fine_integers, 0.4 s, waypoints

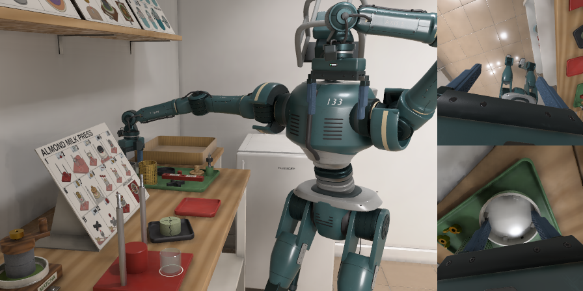R 223 -786 30, 1 0 -100, -99 -13 -1, 82. L 376 182 362, 0 0 -100, 0 -100 0, 110. Base. Camera 1274 596 491, -74 -64 -21, -65 76 0
22256,-78552,2985,-23601,20639,-143,8152,37550,18168,36211,31409,16,7,11000,0,0,0

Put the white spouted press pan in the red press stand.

22208,-78561,6880,-23591,20634,-154,8322,37551,18191,36238,31409,17,5,11000,-1,-1,0
